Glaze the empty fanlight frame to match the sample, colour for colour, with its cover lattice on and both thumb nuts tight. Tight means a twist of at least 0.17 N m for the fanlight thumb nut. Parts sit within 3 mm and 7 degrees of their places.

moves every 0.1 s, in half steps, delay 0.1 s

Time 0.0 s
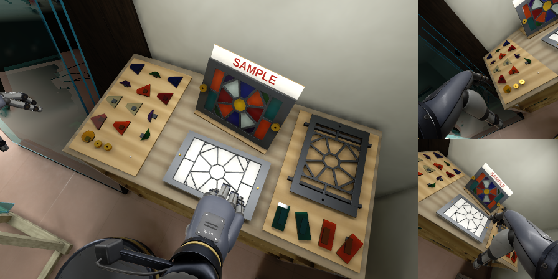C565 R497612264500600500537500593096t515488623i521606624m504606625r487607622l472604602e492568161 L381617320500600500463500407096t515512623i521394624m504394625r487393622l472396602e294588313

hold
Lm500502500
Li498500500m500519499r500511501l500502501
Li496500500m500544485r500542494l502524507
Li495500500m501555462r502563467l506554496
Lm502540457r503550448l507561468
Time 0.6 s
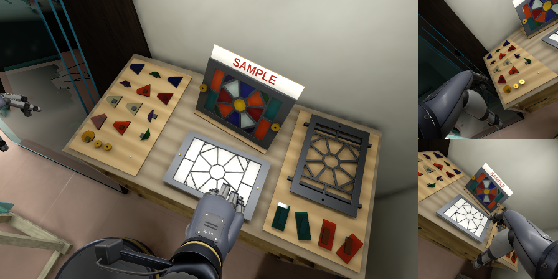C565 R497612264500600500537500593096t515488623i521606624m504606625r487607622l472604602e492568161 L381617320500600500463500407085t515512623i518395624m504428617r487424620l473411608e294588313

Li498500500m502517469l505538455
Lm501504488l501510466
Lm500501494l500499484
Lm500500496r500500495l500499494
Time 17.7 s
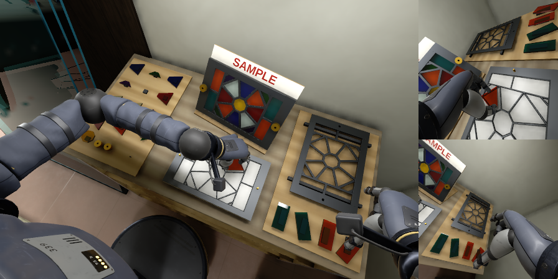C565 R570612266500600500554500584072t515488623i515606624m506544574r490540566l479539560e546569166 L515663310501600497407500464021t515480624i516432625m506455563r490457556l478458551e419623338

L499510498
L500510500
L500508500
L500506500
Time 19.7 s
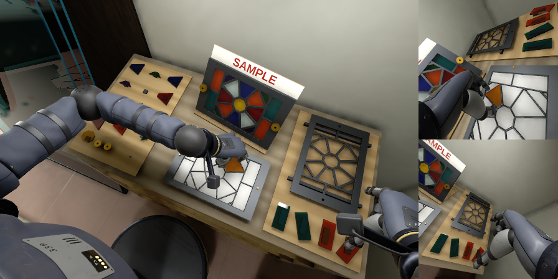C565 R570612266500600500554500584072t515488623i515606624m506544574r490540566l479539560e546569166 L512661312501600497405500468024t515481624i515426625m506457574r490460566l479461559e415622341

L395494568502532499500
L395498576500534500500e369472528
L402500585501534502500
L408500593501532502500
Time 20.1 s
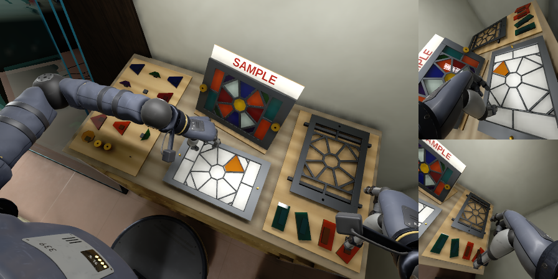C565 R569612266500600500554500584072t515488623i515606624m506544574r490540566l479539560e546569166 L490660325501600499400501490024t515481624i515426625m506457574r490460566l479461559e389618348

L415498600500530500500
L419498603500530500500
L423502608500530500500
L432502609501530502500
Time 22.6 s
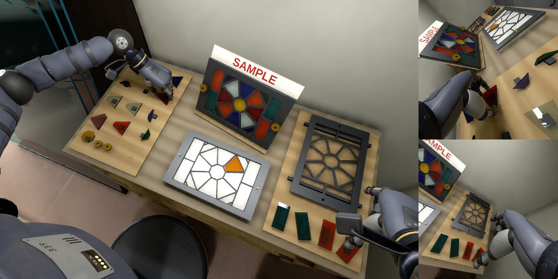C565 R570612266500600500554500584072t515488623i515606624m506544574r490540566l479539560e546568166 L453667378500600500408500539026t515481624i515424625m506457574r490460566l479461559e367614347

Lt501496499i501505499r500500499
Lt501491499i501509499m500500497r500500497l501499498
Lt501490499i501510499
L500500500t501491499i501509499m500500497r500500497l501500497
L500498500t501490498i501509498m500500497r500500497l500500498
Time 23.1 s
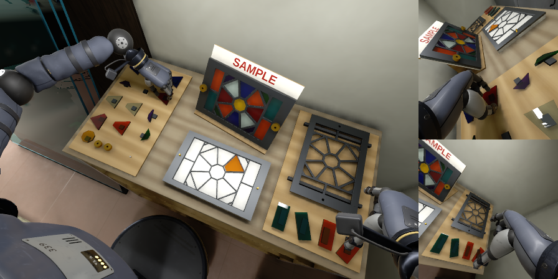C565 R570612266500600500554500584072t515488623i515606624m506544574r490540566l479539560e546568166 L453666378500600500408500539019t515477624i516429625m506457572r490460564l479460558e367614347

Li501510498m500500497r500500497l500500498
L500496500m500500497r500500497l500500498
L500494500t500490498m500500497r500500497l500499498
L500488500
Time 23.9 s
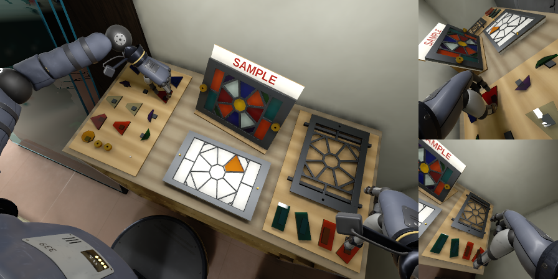C565 R570612266500600500554500584072t515488623i515606624m506544574r490540566l479539560e546568166 L453662378500600500408500539019t515477624i516429625m506457565r491460558l479459553e367613347

L498494501
hold
Lr500499499
L501498498
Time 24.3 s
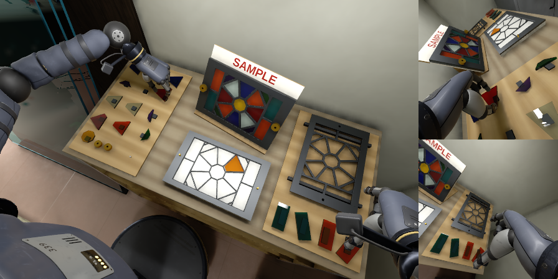C565 R570612266500600500554500584072t515488623i515606624m506544574r490540566l479539560e546568166 L453660378500600500408500539020t515477624i516429625m506456563r490459557l478458551e366612348

L509488487
L519478474
L543480446
L562488419498502501500
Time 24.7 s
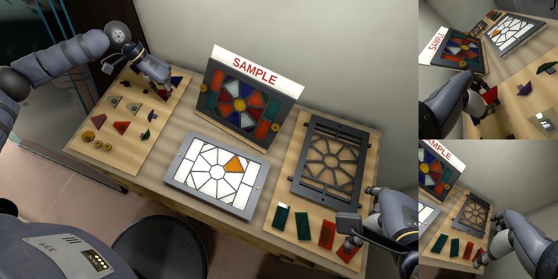C565 R570612266500600500554500584072t515488623i515606624m506544574r490540566l479539560e546568166 L455658375500600500408500539020t515477624i516429625m506456563r490458556l478458551e367611348

L575494401e538500508
L581496393e544498508
L583498391498500501500e556502507
L581498391e566506504
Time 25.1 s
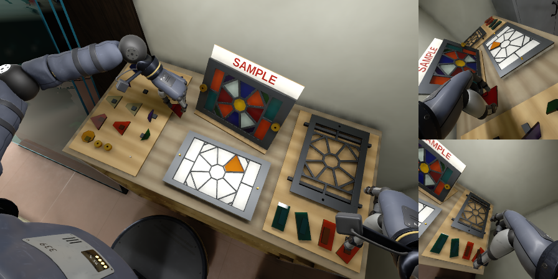C565 R570612266500600500554500584072t515488623i515606624m506544574r490540566l479539560e546569166 L471656355499600499408500540020t515477624i516429625m506456563r490458556l478458551e374611349

L583498392e573506502
L583500392e580504497
L583500392500502500500e590502493
L581500393498502501500
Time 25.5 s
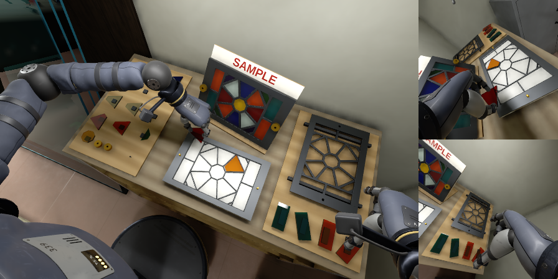C565 R570612266500600500554500584072t515488623i515606624m506544574r490540566l479539560e546569166 L489656332499600499408499540020t515477624i516429625m506456563r490458556l478458551e390612350

L579502394
L575504401
L563510415
L549516432
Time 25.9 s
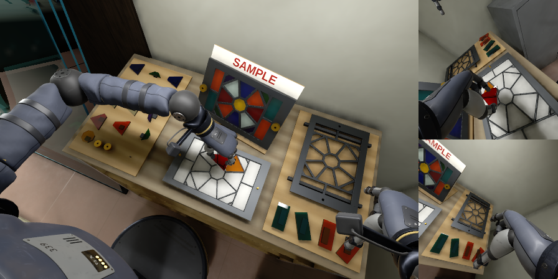C565 R570612266500600500554500584072t515488623i515606624m506544574r490540566l479539560e546569166 L506657310498600498409499541020t515477624i516429625m506456563r490458556l478458551e410614345

L530524460
L512530484e512512490
L501520498e499506498
L498506501e498500501
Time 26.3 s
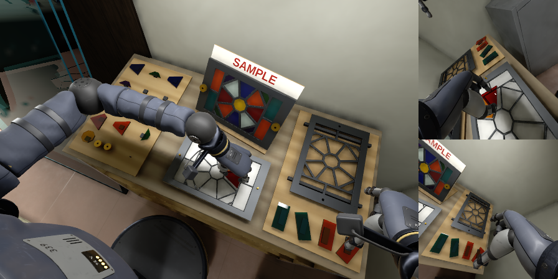C565 R570612266500600500554500584072t515488623i515606624m506544574r490540566l479539560e546569166 L514662300498600498409499541020t515477624i516429625m506456563r490458556l478458551e419616341

hold
hold
L500504500
L500508500
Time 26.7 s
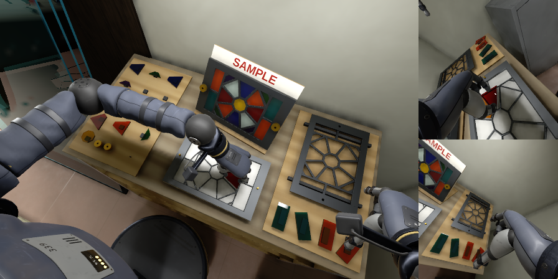C565 R570612266500600500554500584072t515488623i515606624m506544574r490540566l479539560e546569166 L514663300498600498409500541020t515477624i516429625m506456563r490458556l478458551e419616341

L500512500498502501500
L500510500
L500508500500500500500
hold
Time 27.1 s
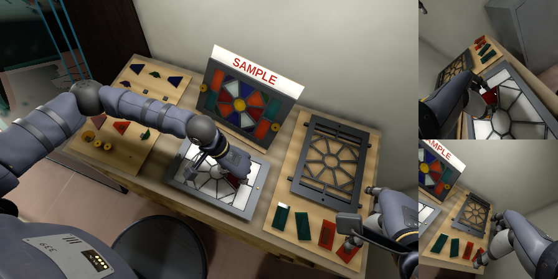C565 R570612266500600500554500584072t515488623i515606624m506544574r490540566l479539560e546569166 L514665300498600497409500541020t515477624i516429625m506456563r490458556l478458551e419618341

hold
L498500501
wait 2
Lm500499500r500499500
Lt500493499i500507499m500500502r500500501l500501501
Lt500499500i500501500m500502507r500501506l501502505
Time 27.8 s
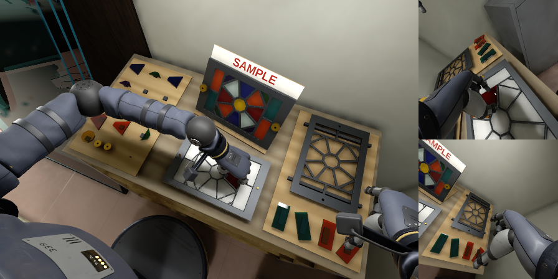C565 R570612266500600500554500584072t515488623i515606624m506544574r490540566l479539560e546569166 L514665300498600497409500541020t515477624i516429625m506455563r490458556l478458551e419618341

Lt500504500i500496500m500501507l500501506
Lt500505500i500496500m500500506r500501504l501502507
Lm500500506r500500502
Lt500502500r500500502
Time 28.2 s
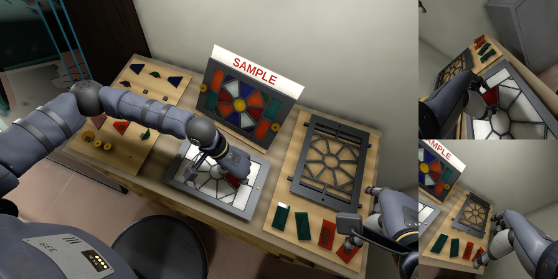C565 R570612266500600500554500584072t515488623i515606624m506544574r490540566l479539560e546569166 L514665300498600497409500541024t515481624i515426625m506456571r490459562l479461558e419618341

Lr500500502l500500501
L500498500r500500502
L500496500r500500502
L498492501
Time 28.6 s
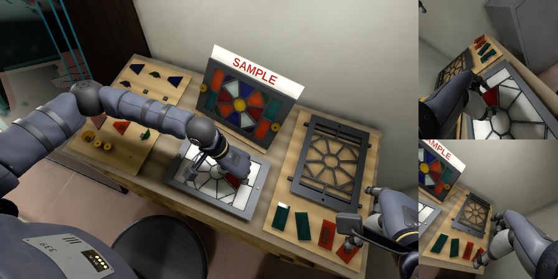C565 R570612266500600500554500584072t515488623i515606624m506544574r490540566l479539560e546569166 L514665300498600497409500541025t515482624i515425625m506457574r490459565l479461560e419618341

L489482505r500501501
L476474511
L447476526
L417484543
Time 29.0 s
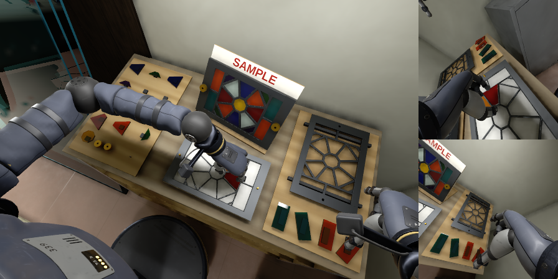C565 R570612266500600500554500584072t515488623i515606624m506544574r490540566l479539560e546569166 L510661301498600497409500541025t515482624i515425625m506457574r490460566l479461560e417616342

L395492554
L386496558500498500500e379490527
L384498559e372486518
L383500557500500500500e371486506
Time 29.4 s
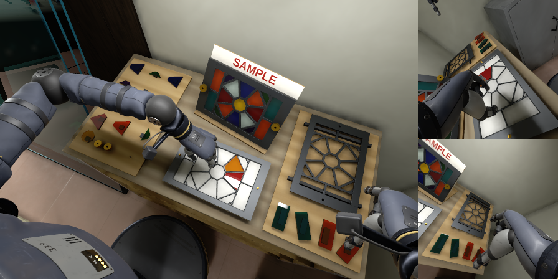C565 R569612266500600500554500584072t515488623i515606624m506544574r490540566l479539560e546569166 L488659313499600498408500540026t515482624i515425625m506457574r490460566l479461560e394615349

L383500557
L384500559501500502500
L382502561502500501500
L384502559
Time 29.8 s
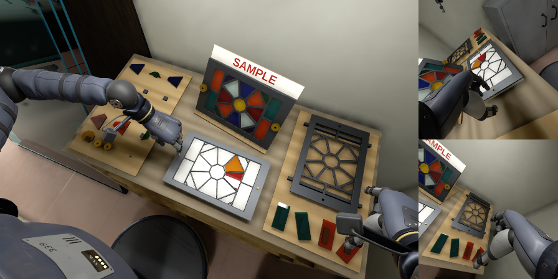C565 R570612266500600500554500584072t515488623i515606624m506544574r490540566l479539560e546569166 L462659325499600499408500540026t515482624i515425625m506457574r490460566l479461560e366612348

L384500559500500500500
L384500559
L390502557
L397504553
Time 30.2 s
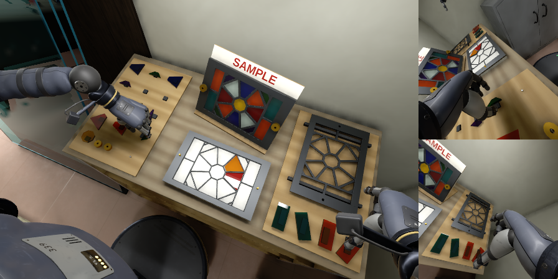C565 R570612266500600500554500584072t515488623i515606624m506544574r490540566l479539560e546569166 L437659338500600499408500540026t515482624i515425625m506457574r490460566l479461560e341607338

L411506545501498502500
L428508538
L455516524500500500500
L477522513
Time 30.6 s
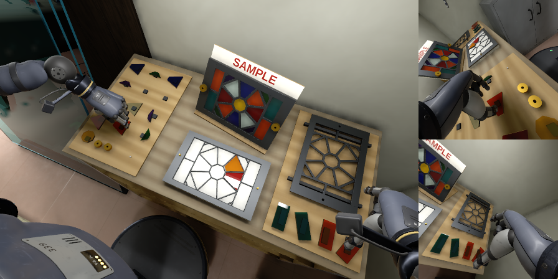C565 R569612266500600500554500584072t515488623i515606624m506544574r490540566l479539560e546569166 L419661347500600500408500539026t515482624i515425625m506457574r490460566l479461560e328601328

L491516505
hold
hold
hold
L500506500t500505500i500494500
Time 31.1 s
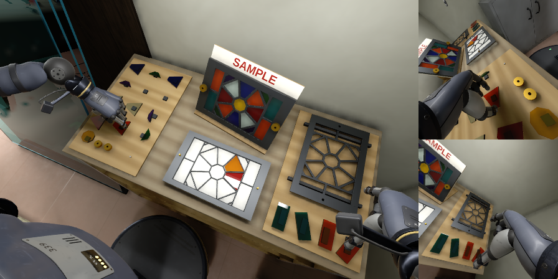C565 R570612266500600500554500584072t515488623i515606624m506544574r490540566l479539560e546569166 L417664348500600500408500539026t515482624i515425625m506457574r490460566l479461560e326601327

L500514500
L499516498
L499512498
hold
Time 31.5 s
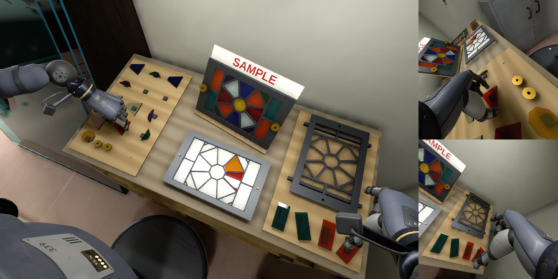C565 R570612266500600500554500584072t515488623i515606624m506544574r490540566l479539560e546569166 L417666348500600499408500539033t515486624i515420625m506457574r490460566l479461560e327602327

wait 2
Lt500494500i500505500
hold
Lt500494500i500505500
Lt500496500i500505500
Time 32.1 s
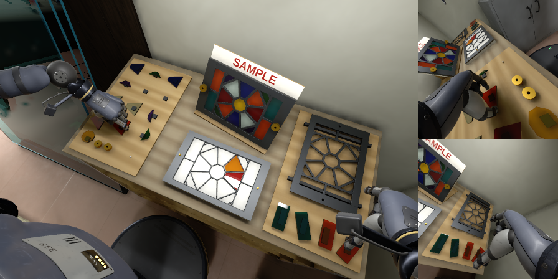C565 R570612266500600500554500584072t515488623i515606624m506544574r490540566l479539560e546569166 L417667348500600500408500539027t515482624i515423625m506457574r490460566l479461560e327602327

Lt500496500i500505500
Li500505500
Lt500496500i500505500
L498502501t500496500i500505500
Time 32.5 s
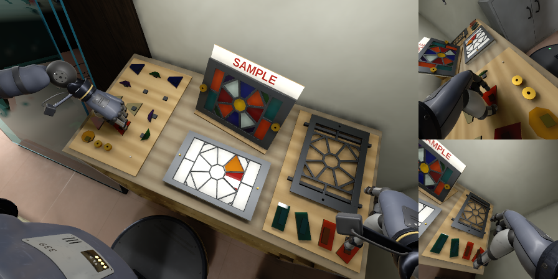C565 R570612266500600500554500584072t515488623i515606624m506544574r490540566l479539560e546569166 L417666347500600500408500539022t515479624i515428625m506457574r490460566l479461560e327602327

Lt500496500i500505500
Lt500499500i500502500
Lt500495499i500507499m500500499l500500499
Lt501490498i501512497m500500497r500500497l501500497
Lt501487497i502515496
Lm500500497r500500497l501499497
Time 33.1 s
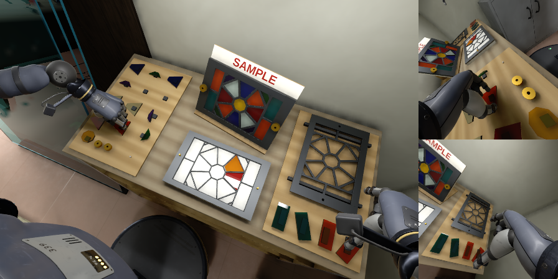C565 R570612266500600500554500584072t515488623i515606624m506544574r490540566l479539560e546569166 L417666347500600500408500539019t515477625i515430626m507457573r490460564l479461558e327602327

Lm500500497r500500497l501499497
L498502501m500500497r500500497
L498500501m500500497r500500497l500500498
hold
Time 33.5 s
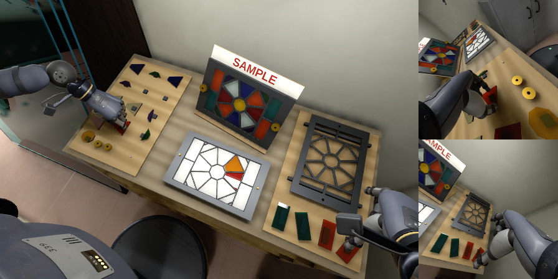C565 R570612266500600500554500584072t515488623i515606624m506544574r490540566l479539560e546569166 L417666348500600500408500539019t515477625i515430626m507457569r490460561l479460554e327602327

L500498500m500500497r500499497l500500498
L500496500
L500492500m500500497l500499498
L500486500
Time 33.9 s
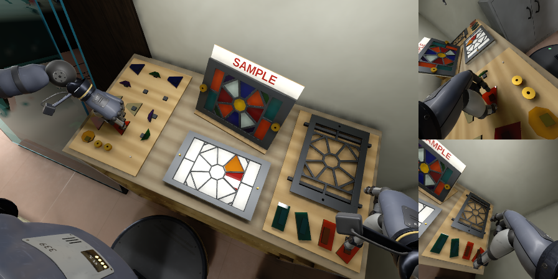C565 R570612266500600500554500584072t515488623i515606624m506544574r490540566l479539560e546569166 L417666348500600500408500539019t515477625i515430626m507457566r491459558l479460552e327602327

L500480500m500499498r499499499l500499499
L500474500
L500476500
Lm500499499r500498499l500499500
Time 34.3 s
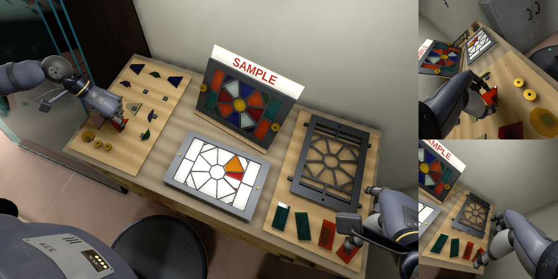C565 R570612266500600500554500584072t515488623i515606624m506544574r490540566l479539560e546569166 L417661348500600500408500539019t515477625i515430626m507456563r490459557l478459551e326601327

hold
hold
L509488495500508500500
L519478488500518500500
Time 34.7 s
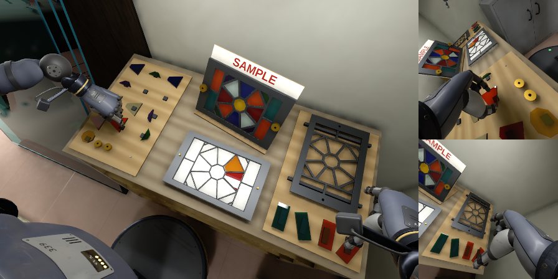C565 R570612266500600500554500584072t515488623i515606624m506544574r490540566l479539560e546569166 L417660347500600499408500540020t515477625i515430626m507455563r490457556l478458551e326600327

L539480476502534499500e539508534
L556490465500552500500
L569494457501566502500
L575496451501572502500
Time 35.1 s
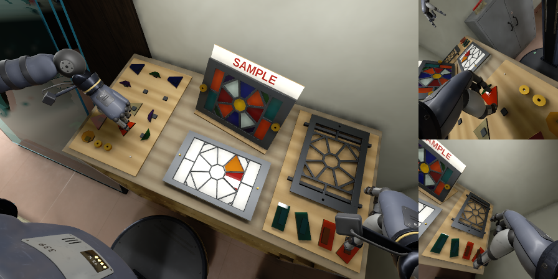C565 R569612266500600500554500584072t515488623i515606624m506544574r490540566l479539560e546569166 L427657342500600500425500566020t515478625i515430626m507455563r490457556l478458551e334603334

L577496450500572500500
L577498450500572500500e625520549
L577500449500574500500
L577498450500574500500
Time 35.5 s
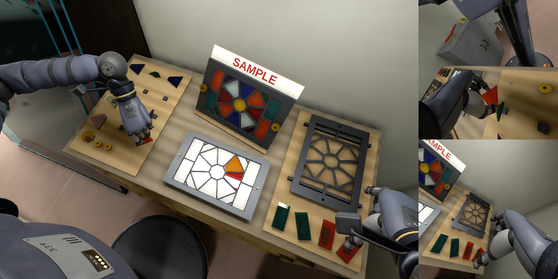C565 R569612266500600500554500584072t515488623i515606624m506544574r490540566l479539560e546569166 L443656331500600501470499595020t515478625i515430626m507455563r490457556l478458551e359609346

L577500450500574500500
L577500449502574501500
L577500449502572501500e643496490
L577500449500572500500e641488478
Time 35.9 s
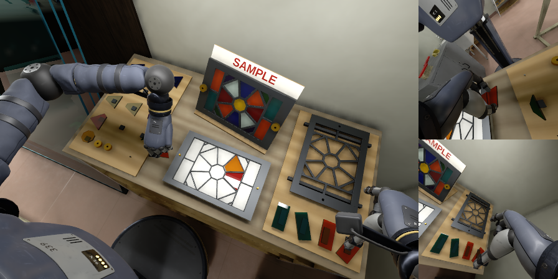C565 R570612266500600500554500584072t515488623i515606624m506544574r490540566l479539560e546569166 L460656320500600501526499597020t515478625i515430626m507455563r490457556l478458551e389612350

L577500449500574500500e637466469
L577500449501574502500e636442458
L574502453501570502500e626446447
L568506455500564500500e609468439
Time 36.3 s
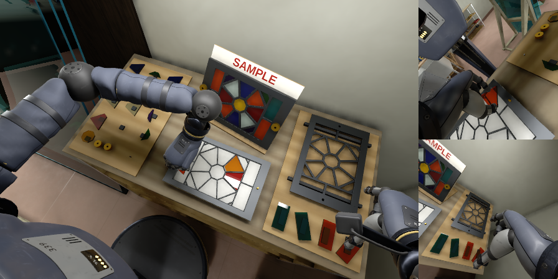C565 R570612266500600500554500584072t515488623i515606624m506544574r490540566l479539560e546568166 L477656310499600501572500569020t515478625i515430626m507455563r490457556l478458551e420605343

L557510460500556500500
L545514470502546499500
L527524484502526499500
L508530493500510500500
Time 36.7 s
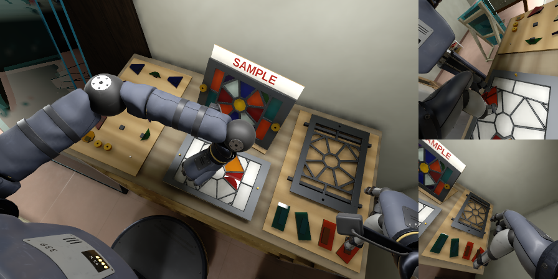C565 R570612266500600500554500584072t515488623i515606624m506544574r490540566l479539560e546569166 L489659302499600502593500537020t515478625i515430626m507455563r490457556l478458551e440601331

L500520500499502498500
hold
hold
hold
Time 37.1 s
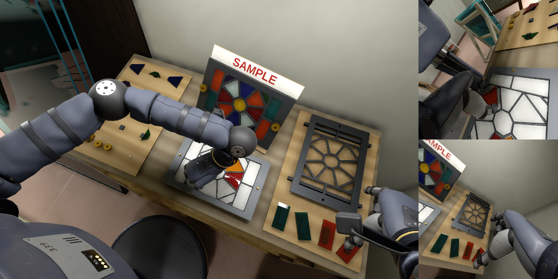C565 R570612266500600500554500584072t515488623i515606624m506544574r490540566l479539560e546569166 L489663302499600502594500535020t515478625i515430626m507455563r490457556l478458551e441603329

L502504499
L502510501
L501512502
L500510500
L500508500
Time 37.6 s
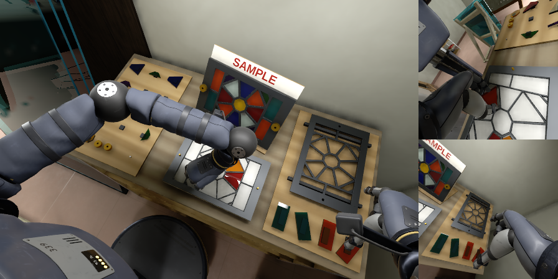C565 R570612266500600500554500584072t515488623i515606624m506544574r490540566l479539560e546569166 L489664302499600502594500535020t515478625i515430626m507455563r490457556l478458551e442604329

hold
hold
hold
Lt501488497i501512497m500500501r500500501
Lt500494498i500506498m500501505r500502503l500500502
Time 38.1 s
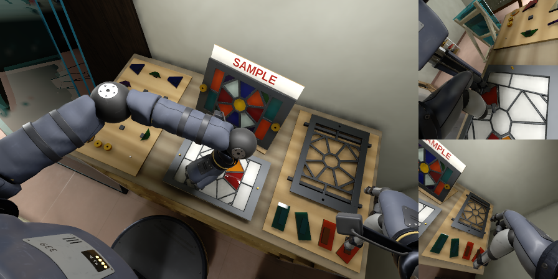C565 R570612266500600500554500584072t515488623i515606624m506544574r490540566l479539560e546569166 L489665302499600502594500535020t515478625i515430626m507455563r490457556l478458551e442605328

Lt500500499i500499500m500499507r500501505l501503505
Lt500503500i500496500m500501509r500502505l501504506
Li500495500m500501507l501502506
Li500497500r500500502
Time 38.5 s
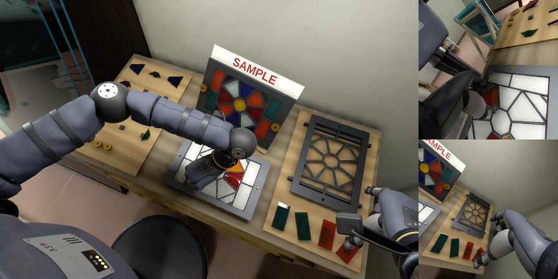C565 R570612266500600500554500584072t515488623i515606624m506544574r490540566l479539560e546569166 L489665302500600502594500535022t515479624i515428625m507456571r490459562l479462557e442605328

Lr500500502
Lr500500502
L498498499r500500502
L498494499r500500502
L497486503500496500500
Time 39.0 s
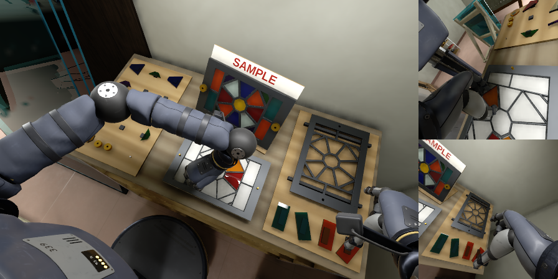C565 R570612266500600500554500584072t515488623i515606624m506544574r490540566l479539560e546569166 L489665302499600502594500535025t515481624i515426625m507457574r490459565l479461559e442605328

L495478510500490500500
L486476523500476500500
L472482541500456500500e454480543
L463490559499440498500e433468557
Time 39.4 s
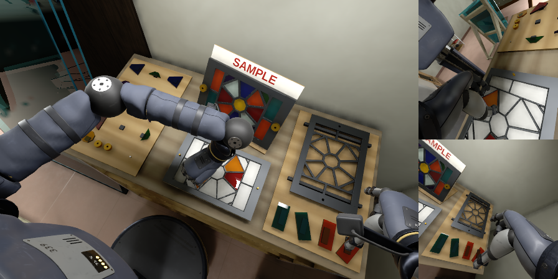C565 R570612266500600500554500584072t515488623i515606624m506544574r490540566l479539560e546569166 L487661305499600502588500547025t515481624i515426625m507457574r490459566l479461559e439604331

L461494572499432498500e415484558
L460496578498428499500e411498553
L462498584498426499500
L463500588499426498500
